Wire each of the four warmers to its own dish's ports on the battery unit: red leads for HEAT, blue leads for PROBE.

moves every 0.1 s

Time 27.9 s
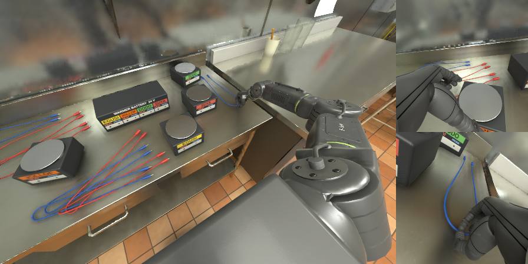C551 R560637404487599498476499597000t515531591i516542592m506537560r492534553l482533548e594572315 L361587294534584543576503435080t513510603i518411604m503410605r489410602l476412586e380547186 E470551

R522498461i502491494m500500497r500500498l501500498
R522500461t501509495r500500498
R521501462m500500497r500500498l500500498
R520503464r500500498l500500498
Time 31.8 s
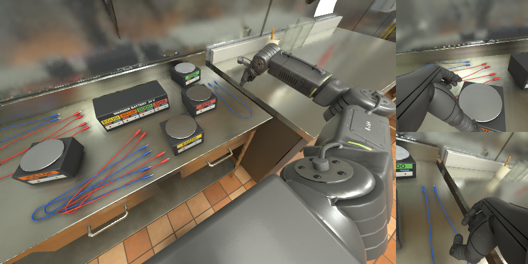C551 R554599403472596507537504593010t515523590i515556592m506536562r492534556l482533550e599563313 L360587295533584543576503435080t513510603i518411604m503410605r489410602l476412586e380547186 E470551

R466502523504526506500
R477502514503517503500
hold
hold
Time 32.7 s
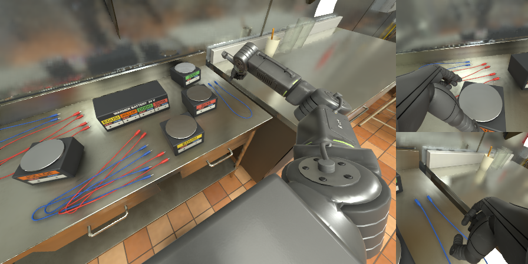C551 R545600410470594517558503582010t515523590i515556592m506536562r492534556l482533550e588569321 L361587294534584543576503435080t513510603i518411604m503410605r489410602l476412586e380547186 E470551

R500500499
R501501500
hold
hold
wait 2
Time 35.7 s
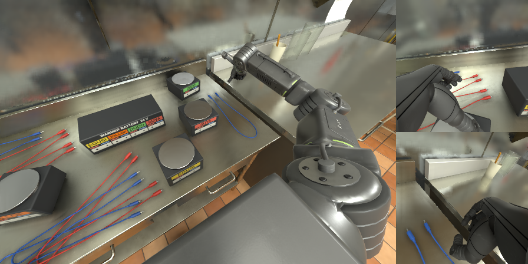C551 R544600410470594518559504581010t515523590i515556592m506536562r492534556l482533550e587569321 L361587294534584543576503435080t513510603i518411604m503410605r489410602l476412586e380547186 E470551

R468519517503521505500
R460529521504526505500
R457542521505527505500
R460551518505525505500
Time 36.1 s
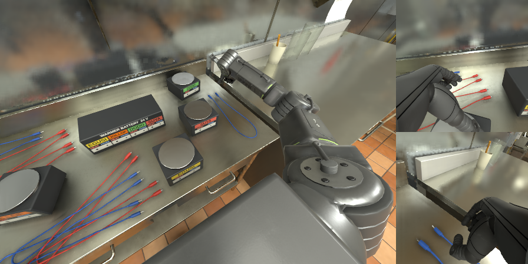C552 R534608417470591528576505564010t515523590i515556592m506536562r492534556l482533550e573575327 L361587295534584543576503435080t513510603i518411604m503410605r489410602l476412586e380547186 E470551

R469555512505520503500
R479554507504514502500
R489547503
R495537501
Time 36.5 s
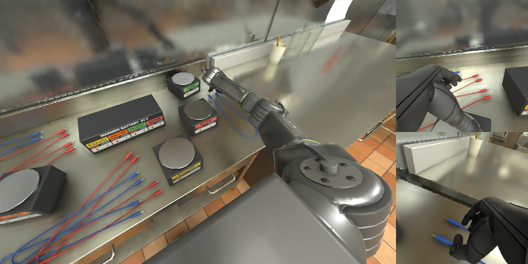C552 R526625421473589536586505550010t515523590i515556592m506536562r492534556l482533550e558582328 L361587294534584543576503435080t513510603i518411604m503410605r489410602l476412586e380547186 E470551

R499524499
hold
hold
R501501499
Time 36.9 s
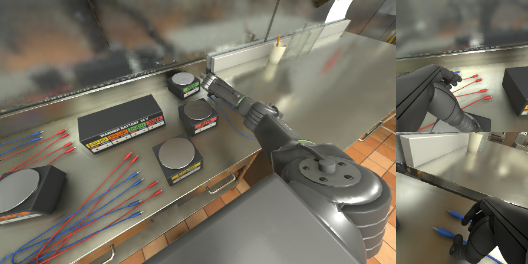C551 R525631421474589537587505549010t515523590i515556592m506536562r492534556l482533550e556585328 L361587294534584543576503435080t513510603i518411604m503410605r489410602l476412586e380547186 E470551

hold
hold
R497504504500499500500
R494509509500498500500
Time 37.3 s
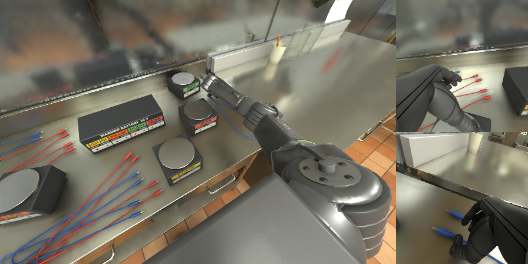C551 R525631421474589537587505549010t515523590i515556592m506536562r492534556l482533550e555585328 L361587294534584543576503435080t513510603i518411604m503410605r489410602l476412586e380547186 E470551

R492516511500497500500
R493520510
R496520506
R498517502
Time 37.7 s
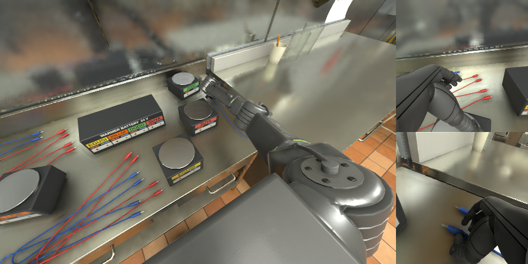C552 R523637425473589536586505551010t515523590i515556592m506536562r492534556l482533550e547584329 L361587294534584543576503435080t513510603i518411604m503410605r489410602l476412586e380547186 E470551

R500511499
hold
hold
R501500499
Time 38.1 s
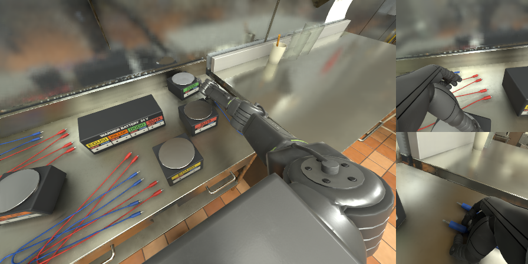C551 R522640425473589536586505552010t515523590i515555591m506536562r492534556l482533550e545585329 L361587294534584543576503435080t513510603i518411604m503410605r489410602l476412586e380547186 E470551

R501500499500499501500
hold
hold
R501500499500500500500
hold
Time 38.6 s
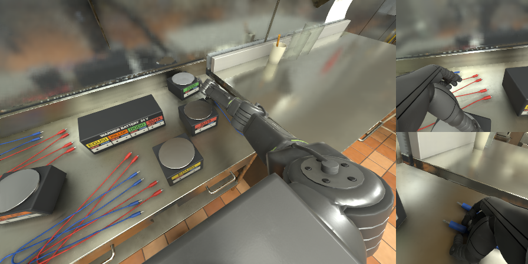C551 R522640425472589536585505552010t515523590i515555591m506536562r492534556l482533550e545585329 L361587294534584543576503435080t513510603i518411604m503410605r489410602l476412586e380547186 E470551

hold
Rt500503500i500498500
Rt500505500i500496500
hold
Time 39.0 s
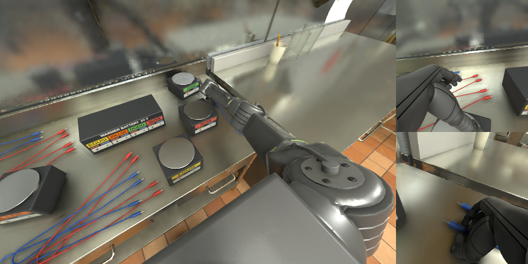C551 R522640425473589536585505552005t515527590i515553591m506536562r492534556l482533550e545585329 L361587294534584543576503435080t513510603i518411604m503410605r489410602l476412586e380547186 E470551

R501499499i501496501
Ri501496501
Rt500501500i501496500
Rt500501500i500497500
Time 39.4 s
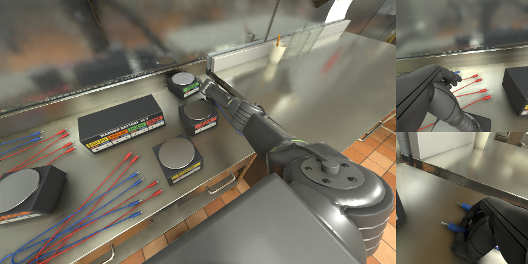C551 R522640425473589536585505552002t515528591i516549592m506536562r492534556l482533550e545585329 L361587294534584543576503435080t513510603i518411604m503410605r489410602l476412586e380547186 E470551

Rt500500499i500498499
Rt500504497i500496497m500500498r500500498l500501498
Rt501507496i501493496m500500497l501500498
Rr500500497l501500498
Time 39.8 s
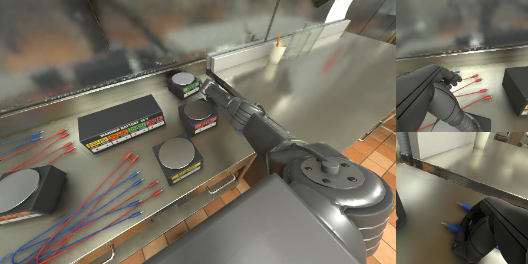C552 R522640425473589536585505552000t515529589i516547591m506536560r492534554l482533548e545585329 L361587294534584543576503435080t513510603i518411604m503410605r489410602l476412586e380547186 E470551

Rt501508497i501493497m500500497l501500498
Rt501505498i501495498m500500497r500500498l500500498
R501496498t500503499i500498499r500500498l500500498
R501493498m500500497r500500498l500500498
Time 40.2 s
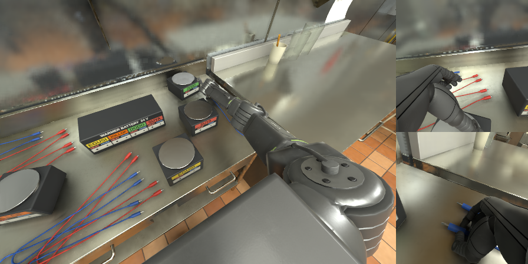C551 R522640425473589536585505552001t515529590i515548591m506536557r492533552l482533546e545585329 L361587294534584543576503435080t513510603i518411604m503410605r489410602l476412586e380547186 E470551

R501486498r500500498
R501480499m500501499r500501498l500501499
R501473499e511491503
R501470499e512489504
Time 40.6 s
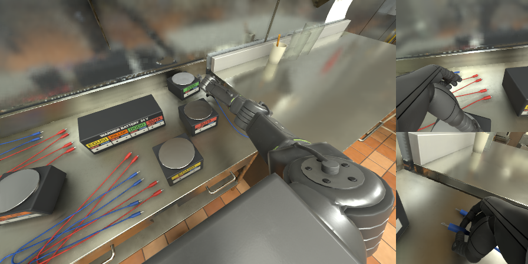C552 R522634425473589536585505552001t514529590i515548591m506537555r492534550l482534545e548584329 L361587294534584543576503435080t513510603i518411604m503410605r489410602l476412586e380547186 E470551

R501476498
Rt501504499i501496499r500501499
Rm500500499l500501499
hold
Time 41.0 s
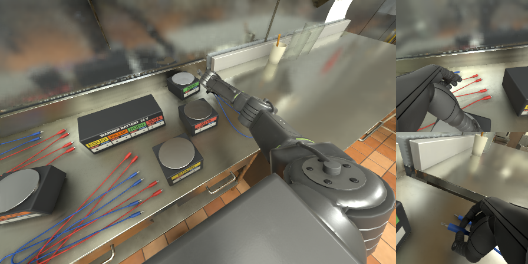C551 R522629425473589536585505552001t515529590i516548592m506537555r492535549l482534544e551581330 L361586294534584543576503435080t513510603i518411604m503410605r489410602l476412586e380547186 E470551

Ri500495498
R501499499
R501496499
R501483499
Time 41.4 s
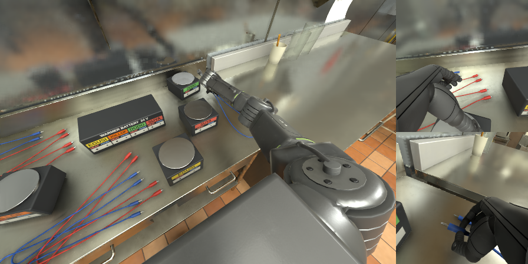C552 R522628425473589536585505552001t515529590i515547592m506537554r492535549l482535544e551581330 L361586294534584543576503435080t513510603i518411604m503410605r489410602l476412586e380547186 E470551

R501466497t500505498i501495497r500501499
R502447491500499501500m500501499
R503433483499498501500l500500499e530478503
R504431471498495502500t501506497i501494497e547457504
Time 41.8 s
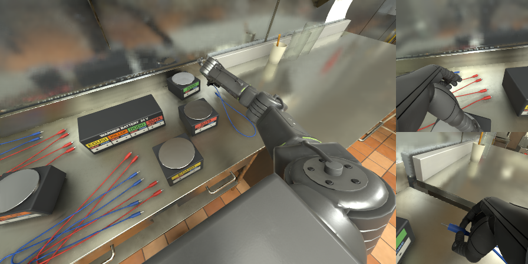C552 R523612422471589536585506553001t514529590i515547592m506538553r492536548l482535543e557578330 L361587294534584543576503435080t513510603i518411604m503410605r489410602l476412586e380547186 E470551

R507438460497493502500t501507496i501493496r499500499e558438501
R510461452495493502500t501508496e559443494
R513484450494493502500t501509496i502492495e549460490
R511499461494495502500e533479490
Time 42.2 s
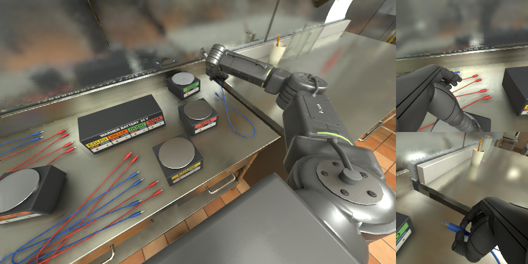C551 R524599411468589533581508558001t515529590i515547592m506538553r491536547l482535543e574561330 L361587294534584543576503435080t513510603i518411604m503410605r489410602l476412586e380547186 E470551

R507502476
hold
hold
Rt501506497i500494497m500500499
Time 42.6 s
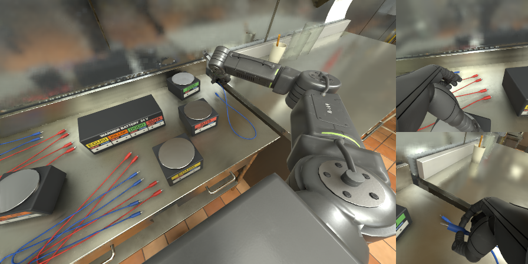C551 R525600405466589529579511560001t515529590i517547592m506538553r491536547l482535543e579559328 L361587294534584543576503435080t513510603i518411604m503410605r489410602l476412586e380547186 E470551

R501500498499500500500t500503498i499496498
Rm500499501l500500501
Rr500500501 B499505497
B497515490
